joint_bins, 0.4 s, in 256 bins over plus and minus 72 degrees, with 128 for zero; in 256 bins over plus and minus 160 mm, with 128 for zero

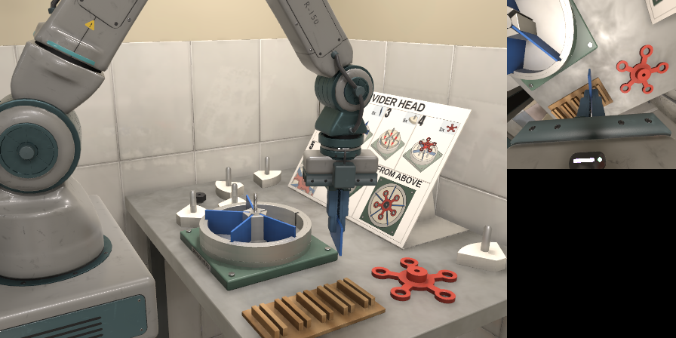R joints 10 28 1 118 -1 33 -72, 493 -69 933, 0 0 -100, 89 -45 0, 3. Torso joints 561. Base. Camera 23 -659 1257, 45 84 -30, 88 -47 0

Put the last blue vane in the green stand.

112 124 121 129 133 132 163 0 128 128 128 128
